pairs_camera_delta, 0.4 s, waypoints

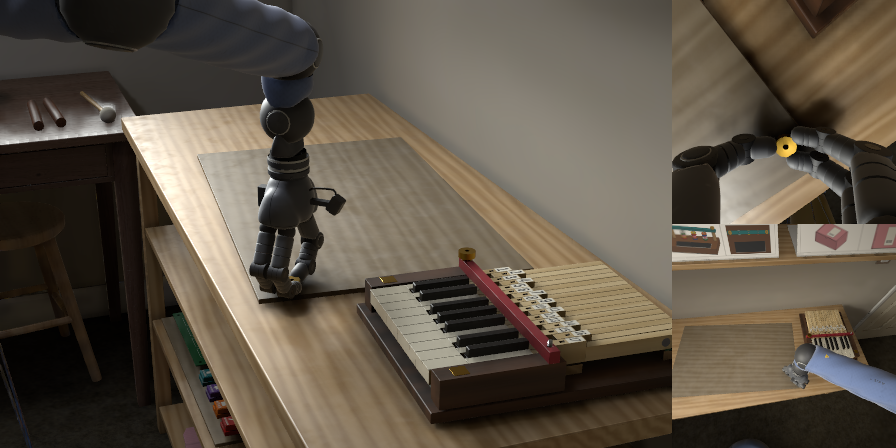R -66 93 1664, 1 93 37, -46 33 -82, 12, tips 0 -19 158, 15 17 160, -15 14 159. Base. Camera 714, -1 -93 -37

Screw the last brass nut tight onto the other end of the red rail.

position x=+0 y=-4 z=-2 rotation rx=+0.1 ry=+0.0 rz=+0.0 grip=-12 thumb thumb_x=+0 thumb_y=+8 thumb_z=-3 index index_x=+0 index_y=-9 index_z=-3 middle middle_x=+0 middle_y=-5 middle_z=-2 | base forward=+0 left=+0 turn_left=+0.0
